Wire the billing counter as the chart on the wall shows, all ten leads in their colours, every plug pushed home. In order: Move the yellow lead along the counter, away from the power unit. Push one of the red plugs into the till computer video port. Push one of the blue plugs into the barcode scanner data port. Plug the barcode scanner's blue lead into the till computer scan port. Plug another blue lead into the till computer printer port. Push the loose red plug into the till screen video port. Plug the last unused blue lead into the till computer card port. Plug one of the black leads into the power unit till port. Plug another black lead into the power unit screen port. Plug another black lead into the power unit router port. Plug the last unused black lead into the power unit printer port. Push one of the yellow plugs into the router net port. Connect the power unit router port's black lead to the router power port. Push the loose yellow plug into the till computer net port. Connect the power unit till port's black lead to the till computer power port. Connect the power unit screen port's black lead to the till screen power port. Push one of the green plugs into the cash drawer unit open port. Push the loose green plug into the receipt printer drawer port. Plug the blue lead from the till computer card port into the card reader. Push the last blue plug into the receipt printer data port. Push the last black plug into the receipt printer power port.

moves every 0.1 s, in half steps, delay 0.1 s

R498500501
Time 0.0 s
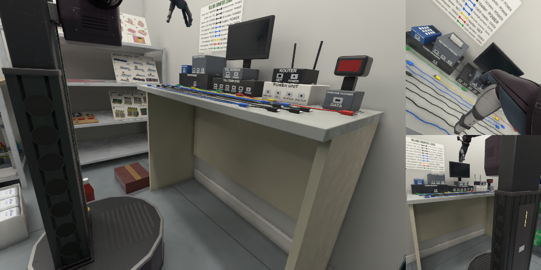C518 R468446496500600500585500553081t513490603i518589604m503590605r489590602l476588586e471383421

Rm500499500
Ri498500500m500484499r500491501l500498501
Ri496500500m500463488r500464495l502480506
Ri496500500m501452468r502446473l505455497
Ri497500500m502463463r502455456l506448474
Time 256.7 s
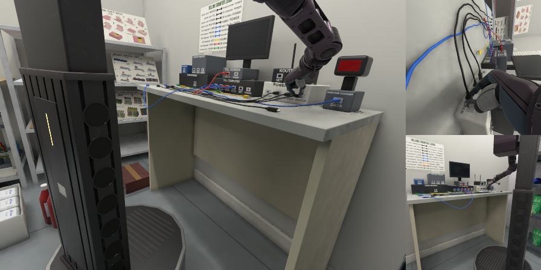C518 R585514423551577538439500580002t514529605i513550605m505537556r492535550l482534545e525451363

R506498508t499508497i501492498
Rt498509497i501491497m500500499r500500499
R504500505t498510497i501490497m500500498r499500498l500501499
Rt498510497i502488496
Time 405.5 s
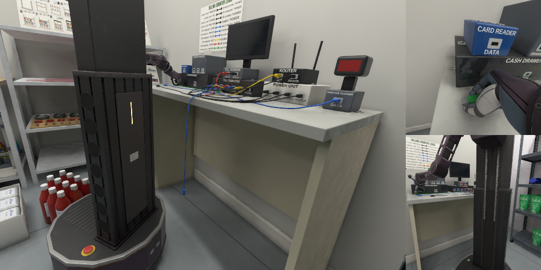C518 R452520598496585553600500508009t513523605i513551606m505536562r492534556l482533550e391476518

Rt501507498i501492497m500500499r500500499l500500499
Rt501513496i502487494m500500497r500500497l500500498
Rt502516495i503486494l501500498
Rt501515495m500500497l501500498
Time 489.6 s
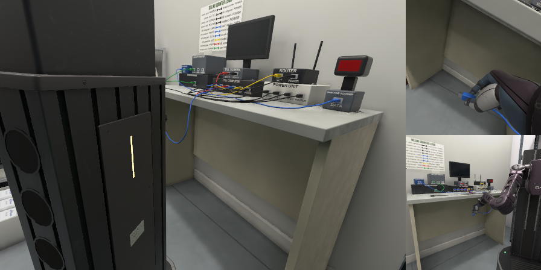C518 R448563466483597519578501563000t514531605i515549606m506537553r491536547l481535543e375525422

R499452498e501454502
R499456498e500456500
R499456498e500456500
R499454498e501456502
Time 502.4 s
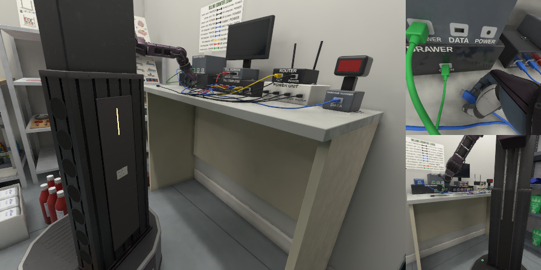C518 R479520547475588540597526503016t513518605i513557605m506537556r491535549l481534545e407467499

Ri499505501m500500504r500498503l501499502
R500500500i499506501m500500502r500499503l501499503
R503498501m500500502e509504491
R506498499i499507501e514506487
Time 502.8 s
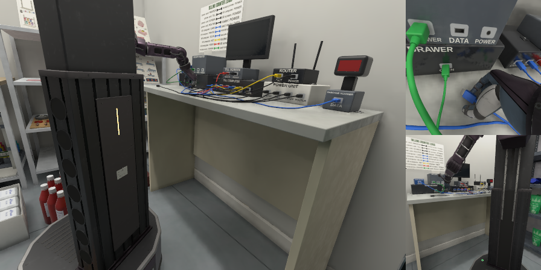C518 R479519547475588540597526503017t513518604i513558605m506537561r492533553l482533548e407467499

R510496498r500501501l500500501e517506485
R511496499e519504489
R513496499i499503500e521504488
R513498499e523502487
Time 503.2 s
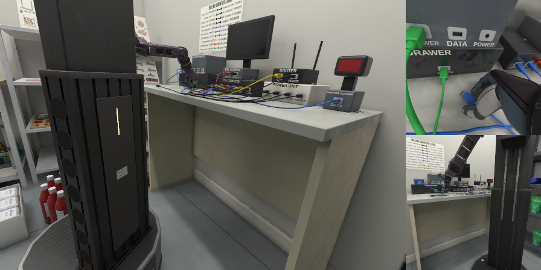C518 R481519548475588540597526503019t513518604i512563606m506537562r492534555l482533550e411468496

R513498499t500501500i499501500e523502487
R511498499i500499500e522500490
R509498500e519502489
R504494498i501498500e513504490
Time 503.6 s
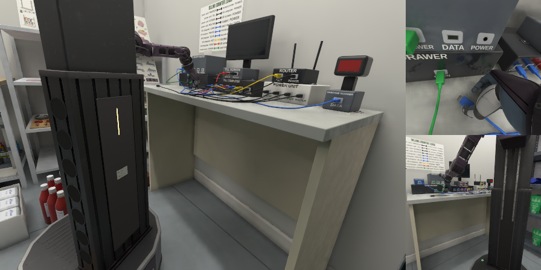C518 R484519548475588540597526503019t513518604i512563606m506537562r492534555l482533550e414469494

R495488498i501497499e502506490
R489482494505502496500e490512483
R486480489507502488500i500498500e477520473
R486484480512502479500
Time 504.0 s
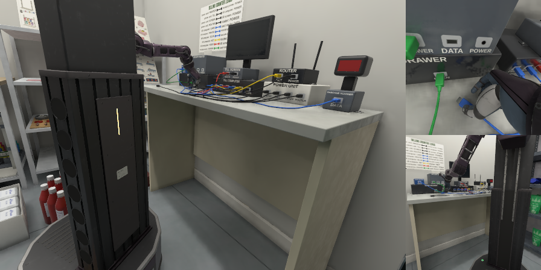C518 R484517547476588540597525503017t513519604i513561605m506537562r492534555l482533550e414470491

R488490475517502470500
R492496473519502469500
R493500477515502475500
R497500484509500482500
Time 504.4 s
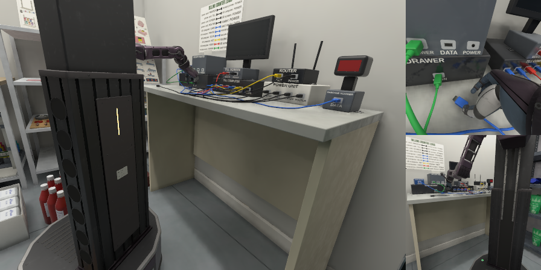C518 R482515543491587549600508503017t513519604i513560605m506537562r492534555l482533550e406476484

R497500493505500491500
R498498496
hold
hold
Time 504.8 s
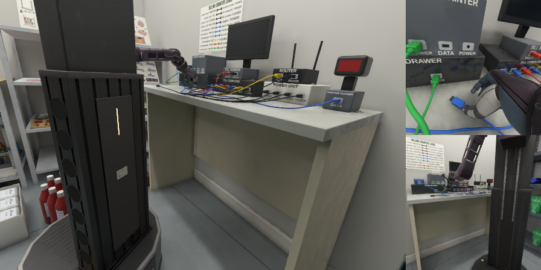C518 R482515542498585553600500503017t513519604i513560605m506537562r492534555l482533550e403478480

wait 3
R494504507500508500500
R491512513499514498500
R486520522501520497500
R486526522499520498500
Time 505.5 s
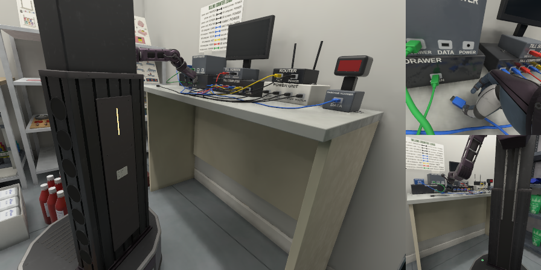C518 R482516543502585553600500497017t513519604i513560605m506537562r492534555l482533550e400476485

R489522518
R495516509500506500500
hold
hold
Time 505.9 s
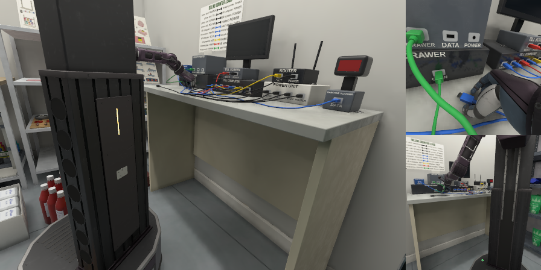C518 R481520546506585553599499489017t513519604i513560605m506537562r492534555l482533550e398474489

R497502499
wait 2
Rt499504500i500495500
hold
Ri500494500
Rt499504500i500494499
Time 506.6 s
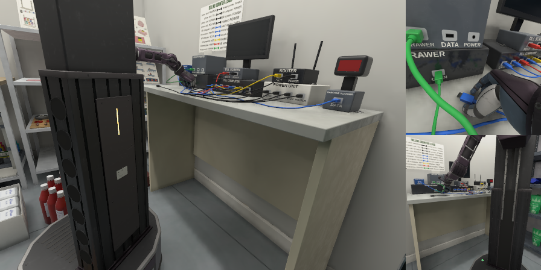C518 R481520546506585553599499489014t513521604i513558606m506537562r492534555l482533550e398474489

Rt499504500i500493500
Rt499504500
Rt499504500i500495500
Rt499502500
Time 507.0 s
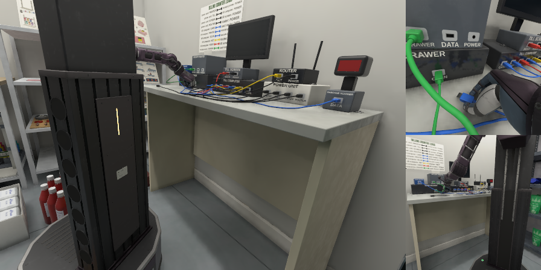C518 R481520546506585553599499489008t513523605i513552606m506537562r492534555l482533550e398474489

Rt500507498i501492497m500500499
Rt501513496i503486495m500500497r500500498l501500498
Rt501519493i503482492
Ri503483493m500500497r500500497
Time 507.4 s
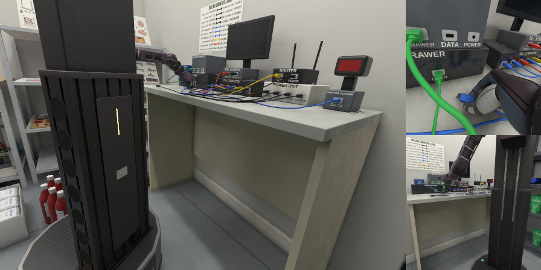C518 R481520546506585553599500489006t513524605i513549605m506537561r492534555l482533550e398474489

R499496498m500500497l501500498
R499488498r500500498
R497472499500504500500t501515495i503485494m500500497r500500498l500500498
R495458498500514500500t501510498i502490497r500500498l500500498
